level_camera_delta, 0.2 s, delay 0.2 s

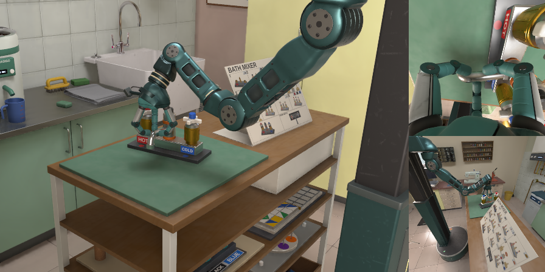R -132 478 1262, 0 100 0, 82 0 57, 25, tips 0 -20 135, 18 10 136, -20 11 135. Base. Camera 568, 1 35 94, 100 -4 0

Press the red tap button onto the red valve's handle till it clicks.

R498500501500503500503t500498500i502501500m498501500 B500500500
